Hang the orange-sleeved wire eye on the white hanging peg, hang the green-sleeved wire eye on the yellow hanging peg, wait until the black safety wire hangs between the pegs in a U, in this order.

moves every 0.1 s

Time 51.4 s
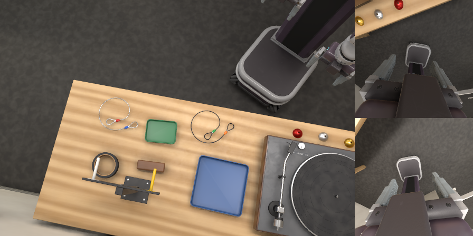C577 R585708394500600500423500564094e602592427 L623723341500600500422500562094e651604364

R501499501 L501499501
B501498500
B505494500
B511488500
B516481500
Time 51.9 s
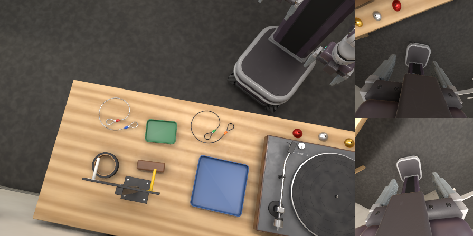C577 R582708394500600500423500564094e598592427 L620722341499600500422500562094e647604364

R496501500 B521475500
B526470500
B530465501
B534461501
B538457500
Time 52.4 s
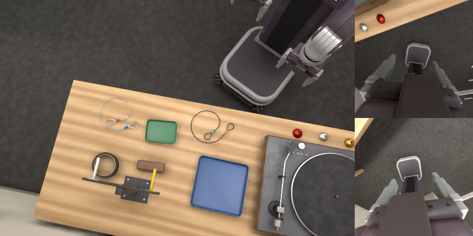C577 R556708393500600500423500563094e575592427 L595722340500600500422500562094e625604364

B541453500
B543450500
B544449500
B545448501
B546447501
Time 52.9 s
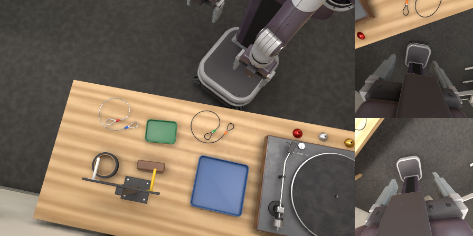C577 R519708391500600500423500563094e539592425 L558723339500600500422500562094e589604362

B545447500
B544448500
B543450500
B541452500
B539455501
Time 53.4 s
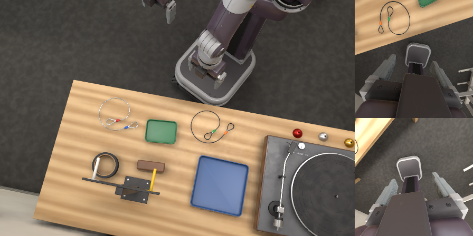C577 R483708391500600500423500563094e503592424 L521723338500600500422500562094e552604361

B536459501
B531464500
B527469500
B522474500
B517480500
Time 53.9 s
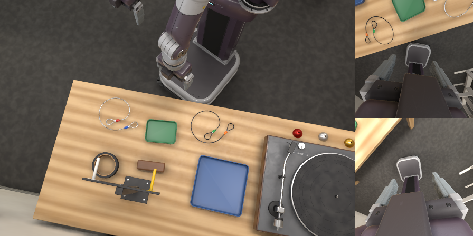C577 R459709390500600500422500563094e478592423 L498723337500600500422500562094e527604361

B512486500
B507492500
hold
hold
L510501494501500500460
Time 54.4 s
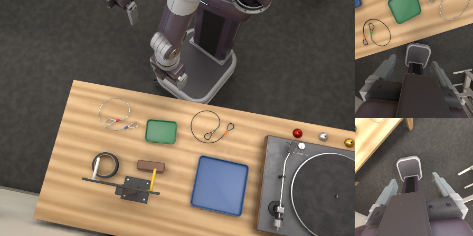C577 R456708390500600500422500563094e472592423 L495723337500600500422500562093e522604360

L518503486501499499460
L529505476502499499460
L539507468502499498474
L545509465501498499500
L548511465501498500500
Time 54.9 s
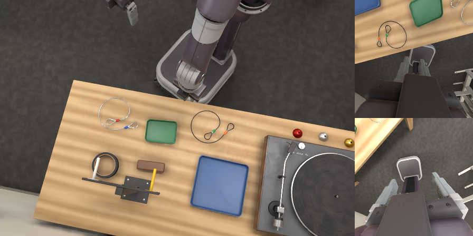C577 R456709389500600500423500563094e472592423 L511726323501600504420499560028e530607349

L548515466
L546519467
L544525470498501500500
L541531473497502500500
L537538477497502500500
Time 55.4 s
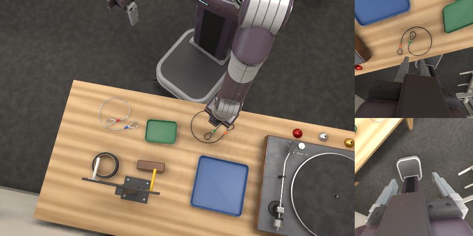C577 R456708389500600500422500563094e472592423 L538741304500600503421498561028e544618333

L531545481497503500500
L524547486497504499500
L518545490498504499500
L511533495498503500500
L505520498498502500500
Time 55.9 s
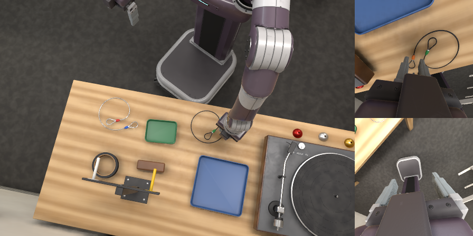C577 R456708389500600500422500563094e472592423 L548762298500600502424499566028e551638322

L502509500
hold
hold
hold
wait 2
L499498502
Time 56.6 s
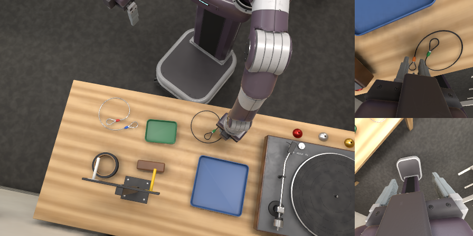C577 R456708389500600500422500563094e472592423 L548765298500600500425500566028e551640321

hold
hold
hold
L500500501
L500502501
L500503501
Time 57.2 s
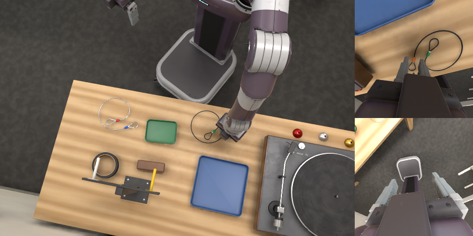C577 R456708389500600500422500563094e472592423 L548765298500600500425500566028e551641321

L500504501
L500504501
L500504501
L500504501500499500500
L500504501
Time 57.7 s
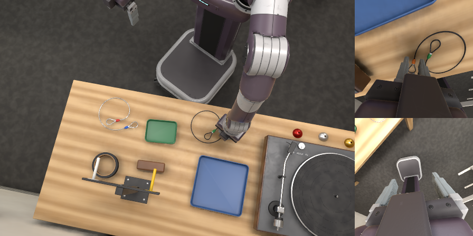C577 R456708389500600500422500563094e472592423 L548768298500600501424499566028e551643320

L501503501
L501503502
L500504502
L499504501
L500504501
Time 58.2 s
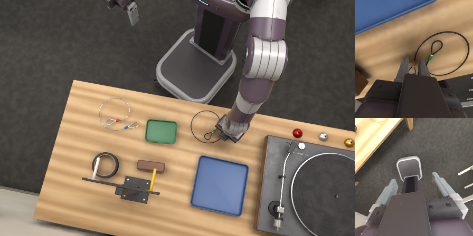C577 R456708389500600500422500563094e472592423 L548771298500600501424499565028e551646320

L500503501
L500502501
L500499501
hold
hold
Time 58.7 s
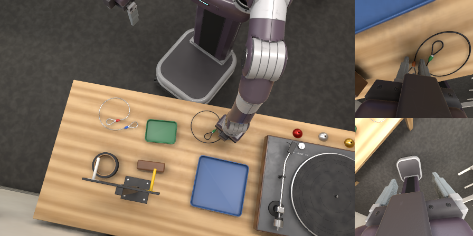C577 R456708389500600500422500563094e472592423 L548771298500600501424500565028e551647320

hold
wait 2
L499500501
L499501501500500500472
hold
L499501501500500500500
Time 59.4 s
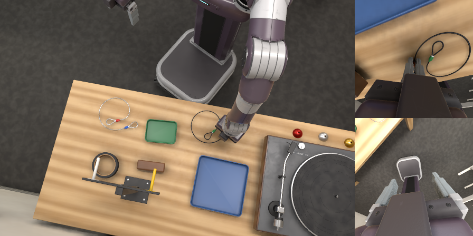C577 R456708389500600500422500563094e472592423 L548771298500600500424500565008e551647320

hold
L499500501
L499495501500502500500
L498487501499503500500
L495476501497505500500
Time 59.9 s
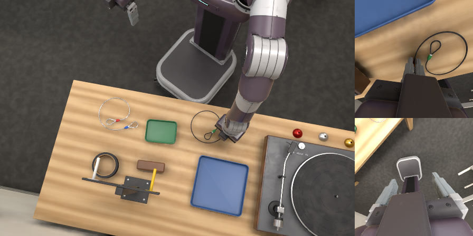C577 R456708389500600500423500563094e472592423 L548768298500600499426501568008e551644320

L492466501496508500500
L487458501495511500500
L481453499494514501500
L475453496492517501500
L470455494490520501500
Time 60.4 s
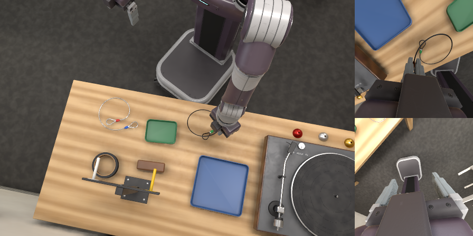C577 R456708389500600500422500563094e472592423 L538745296497599486446511584008e546624329

L464460493487522501500
L458464492485524502500
Re500500501 L455470491483525502500e482480514
L454475491481525502500e481487511
L453479492480524501500e481494512
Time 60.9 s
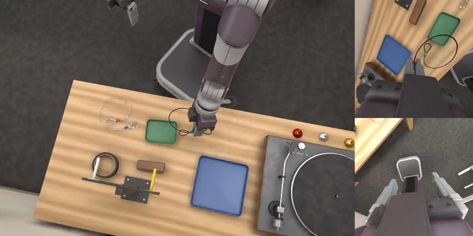C577 R456708389500600500422500563094e472592423 L517729291485592463482534592008e538612340

L452480492479524501500e482499512
L452481492478523502500e483502508
L452482492478523502500
L453483493477522500500
L453483493475520499500
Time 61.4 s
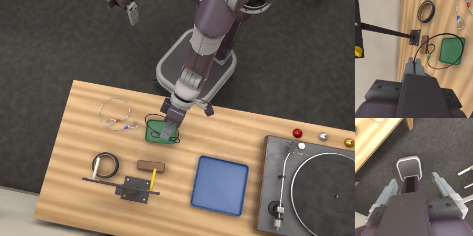C577 R456708389500600500422500563094e473592423 L489718286461569439521571567008e528613344

L453483494474518497500
L453483494473516496500
L453484494472512494500
L454484493471508492500
L455483492470504490500
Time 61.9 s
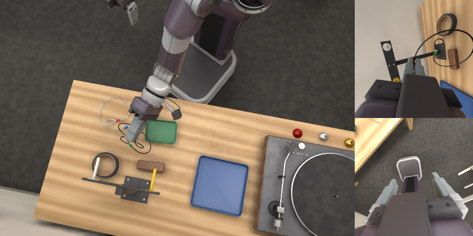C577 R456708389500600500422500563094e473592423 L463710282452538421542589517008e514622348

L456482492470500489500
L458483492472495488500
L462485491474491488500
L469488490478487489500
L478491491483486490500
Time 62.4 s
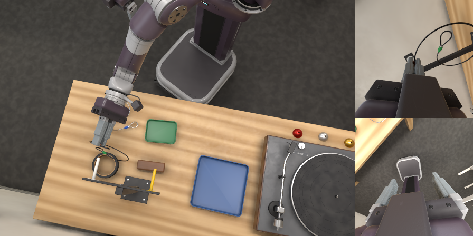C577 R456708389500600500422500563094e473592424 L443702277470506405562577486008e497640354

L487494494489489493500
L494496497494492496500
L498498499497496498500
hold
hold
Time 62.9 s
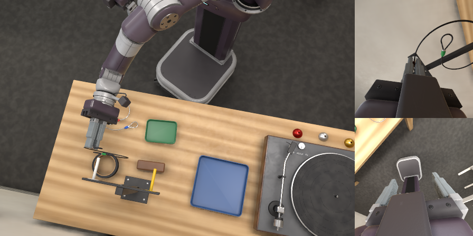C577 R456708389500600500422500563094e473592424 L440701275480500402568572486008e492649355

hold
hold
hold
L503499500
hold
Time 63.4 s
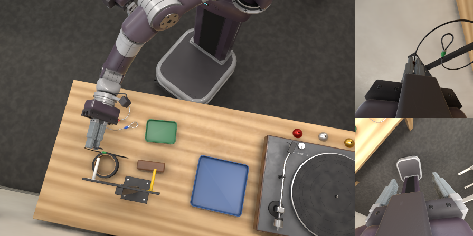C577 R456708389500600500422500563094e473592424 L441701275480500402568572486008e492649355

hold
hold
hold
hold
hold
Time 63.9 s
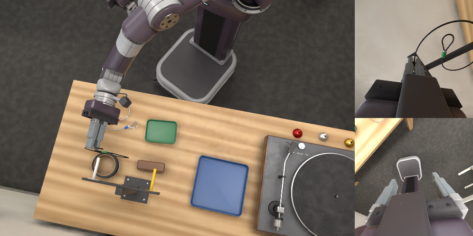C577 R456708389500600500422500563094e473592424 L441701275480500402568572486008e492649355

hold
L502500498
L502501495
L502502490
L502502486
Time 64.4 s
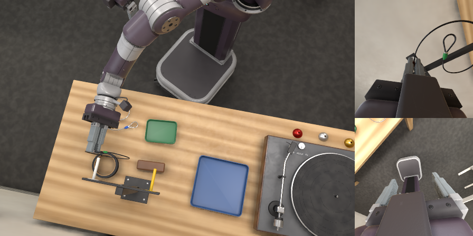C577 R456708389500600500422500563094e473592424 L441702273480500402568572486008e493650354

L501501484
L499499483
L498500483
L497501483
L497501483
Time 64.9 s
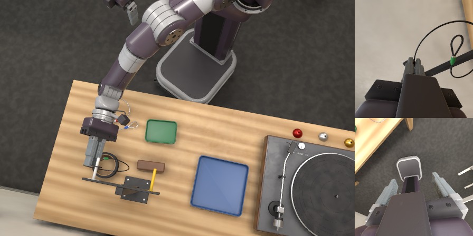C577 R456708389500600500422500563094e473592424 L440703263480500402568572486008e494656349

L497501485
L498501489
L499499493
hold
L501499500
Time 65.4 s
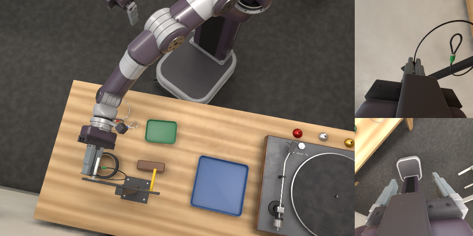C577 R456708389500600500422500563094e473592424 L439704257480500402568572486008e495661347

hold
hold
hold
hold
hold
